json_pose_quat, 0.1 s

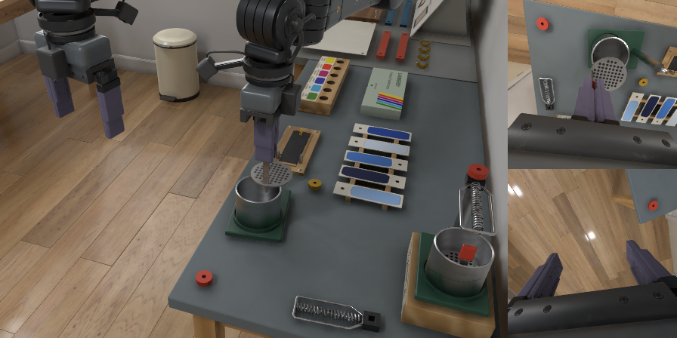R 506 19 246, 0 0 -100, 0 100 0, 94. L 359 233 183, 0 0 -100, -98 -22 0, 5. Base. Camera 898 552 603, -68 -43 -59, -54 84 1
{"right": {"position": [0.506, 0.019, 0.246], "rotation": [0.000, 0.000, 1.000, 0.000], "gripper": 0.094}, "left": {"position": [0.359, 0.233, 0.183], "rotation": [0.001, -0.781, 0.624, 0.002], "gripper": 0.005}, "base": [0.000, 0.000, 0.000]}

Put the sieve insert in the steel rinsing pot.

{"right": {"position": [0.506, 0.019, 0.245]}, "left": {"position": [0.357, 0.217, 0.173], "rotation": [0.000, -0.821, 0.571, 0.002], "gripper": 0.000}}
